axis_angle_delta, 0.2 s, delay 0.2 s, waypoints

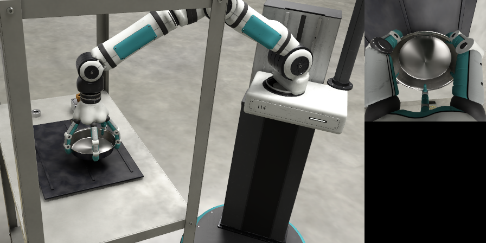R 473 -514 925, 3 3 -100, 31 95 3, 136, tips 0 -80 147, 70 -24 147, 44 59 147, -44 60 147, -71 -25 147. Camera 1482 46 1698, -83 -23 -51, -32 94 9

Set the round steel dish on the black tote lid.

position: -2.7 -6.4 -1.2; rotation: 0.00 0.00 -1.00 3.0; gripper: 12.2; thumb: 0.0 1.4 0.3; index: -1.8 0.3 0.2; middle: -1.0 -1.5 0.2; ring: 0.9 -1.6 0.1; little: 1.8 0.4 0.2
